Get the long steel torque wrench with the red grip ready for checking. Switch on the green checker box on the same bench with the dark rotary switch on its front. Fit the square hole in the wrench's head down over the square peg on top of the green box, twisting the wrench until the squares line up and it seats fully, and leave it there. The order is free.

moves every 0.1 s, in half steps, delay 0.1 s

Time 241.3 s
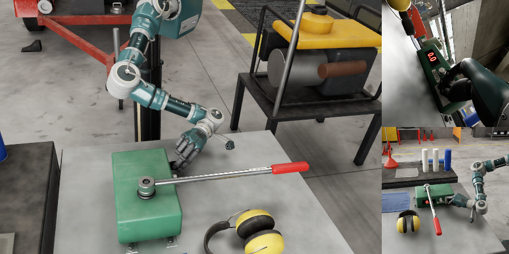C536 R501681440438557447501432426000t513538625i523543622m507562625r490543556l478542551e454638493

R517484518t500500499i500502499m500503500e495552527
R523476524506498499500t501495499i502508501m500506500r500499501l500499501e497556531
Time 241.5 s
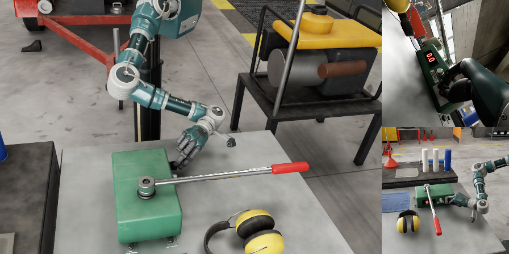C536 R502679441438558447501433426002t513537625i524544622m507563625r490543556l478542551e454640494

R526466530510498499500t501488500i503518503m500511501r500500503e500552531
R532452536517494496500t502483500i502523503m500515500r500498506l501498505e504546528
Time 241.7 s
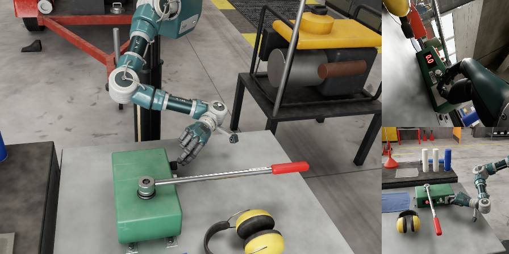C536 R505677443439559448501435424008t513535624i525548622m507566625r490543557l478541551e453646497

R532444539525492494500t501482500i500525502m500518500r500499503l500499503e507542526
R530440538528490494500t501487500i500518501m500511500r500497504l501499506e515540526
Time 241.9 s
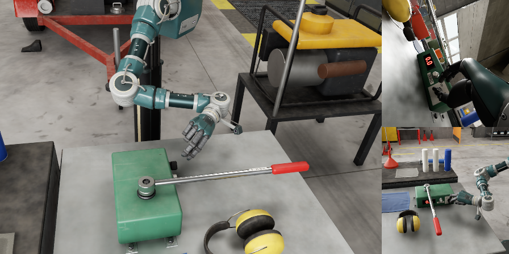C536 R508672447441564451502440420031t514525624i527564624m507576625r490542560l478540554e454651500

R527444536528490494500i498511500m500504500r500499505e526546530
R523452531523490493500i498505500m500498500l501499504e534546533
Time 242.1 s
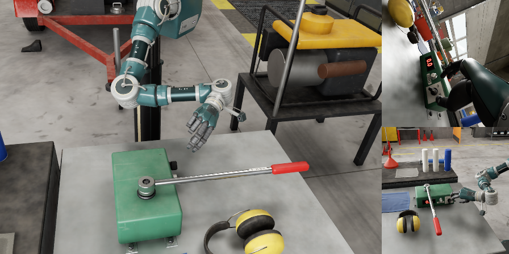C536 R511666451444570456503448415049t515516624i526576625m507584625r490540562l478540556e455655503

R519460526520492494500m500496500r500500502l500500502e539544532
R514470518514494497500m500496500r500500501e536534525
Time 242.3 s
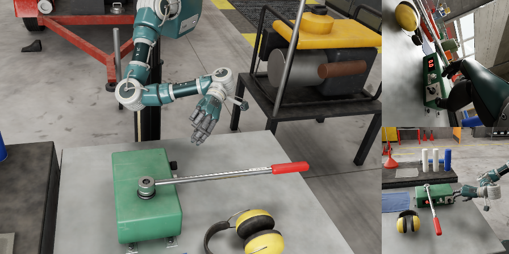C536 R514662454447575460505455411051t515514624i525579625m507583625r490540565l479539559e459660506

R509478513511496497500e531524519
R505488508e515512510
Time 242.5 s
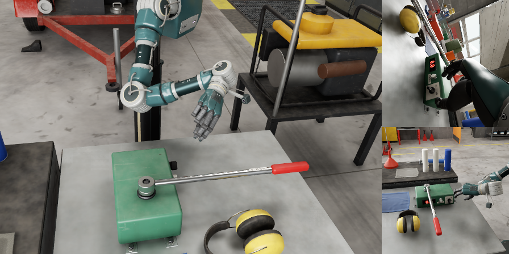C536 R515659455449577463506460409050t515514624i524579625m507580625r490540565l479539559e463663509

Re505504503
hold
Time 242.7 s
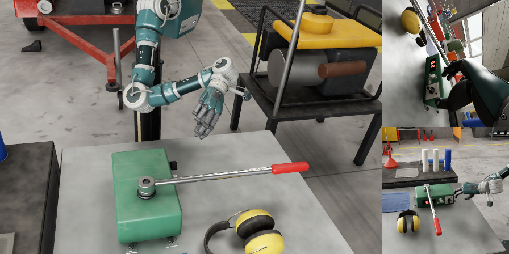C536 R516658456450578464506461408050t515514624i524579625m507580625r490540566l479539559e465665510

hold
hold
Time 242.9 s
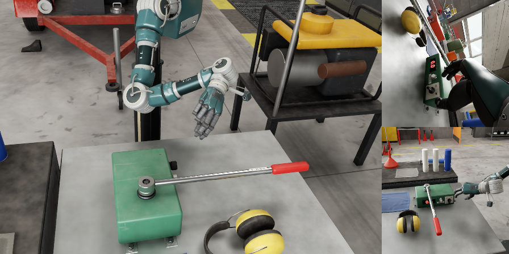C536 R516658455450578464506461408050t515514624i524579625m507580625r490540566l479539559e465665510

hold
R498498503
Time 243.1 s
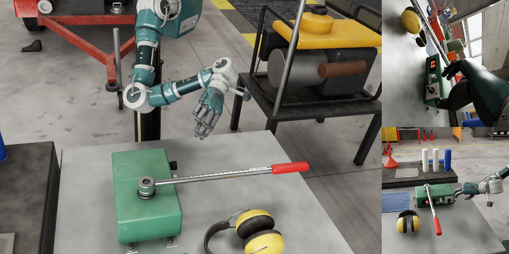C536 R516658456450578464506461408050t515514624i524579625m507580625r490540566l479539559e465665510

hold
hold
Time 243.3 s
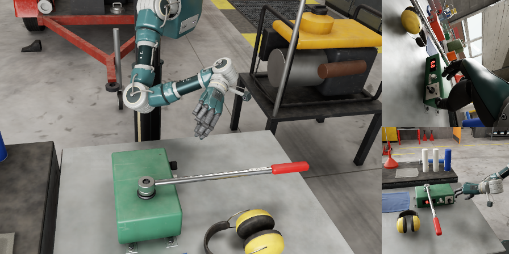C536 R515658456450578464506461408050t515514624i524579625m507580625r490540566l479539559e465665510

done
